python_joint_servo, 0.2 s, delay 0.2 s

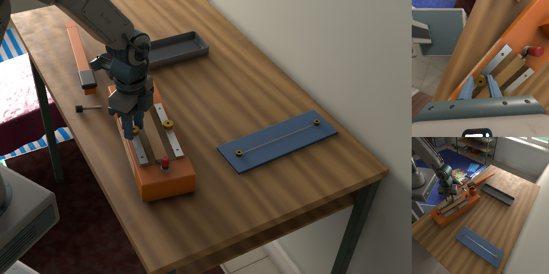R joints 60 19 38 130 -20 36 -102, 390 -173 87, 0 0 -100, 100 9 0, 31. Torso joints 451. Base. Camera -327 -757 909, 64 36 -68, 52 -86 4
arm.servo_j([1.039, 0.330, 0.661, 2.268, -0.352, 0.634, -1.778])
arm.gripper.move(0.031)
torso.move(0.451)
base.move(0.000, 0.000, 0.000)

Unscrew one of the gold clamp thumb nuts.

arm.servo_j([0.855, 0.291, 0.448, 2.271, -0.229, 0.609, -1.044])
